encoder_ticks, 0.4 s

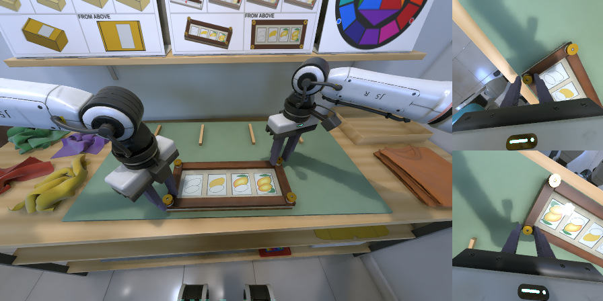R joints 95 39 -91 97 -86 92 -142, 479 -175 68, 0 0 -100, -35 94 0, 36. L joints 116 43 -113 128 -77 75 144, 339 156 67, 0 0 -100, 90 -43 0, 36. Torso joints 273. Base. Head 0 46. Camera 151 0 444, 70 0 -72, 0 -100 0
3125,2486,1013,3147,1068,3091,430,36,3371,2542,767,3507,1168,2906,3684,36,273,0,0,2048,2049,2568

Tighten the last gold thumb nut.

3124,2486,1013,3146,1068,3091,417,0,3370,2539,768,3507,1169,2905,3699,0,273,0,0,2048,2048,2568
